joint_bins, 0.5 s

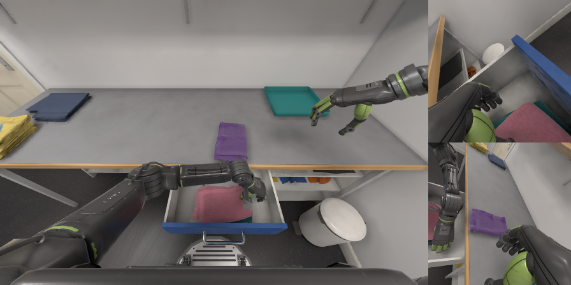R joints 80 80 -55 105 112 -81 -27, 411 -338 1071, 0 1 -100, 58 82 1, 57, tips 15 11 124, 21 83 125, 4 83 125, -12 83 122, -27 85 109. L joints 53 0 -88 84 56 -60 -7, 329 -162 718, 0 16 -99, -1 99 16, 63, tips 15 -8 125, 21 -85 125, 4 -85 125, -13 -86 122, -28 -88 109. Torso joints 387. Base. Head 0 49. Camera 100 -3 1353, 66 0 -75, 0 -100 0

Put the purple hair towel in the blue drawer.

127 128 128 128 128 129 128 152 128 128 128 128 128 128 128 128 128 128 128 128 128 128 128 142 146 140 167 136 117 141 167 128 128 128 128 128 128 128 128 128 128 128 128 128 128 128 129 128 128 128 128 128
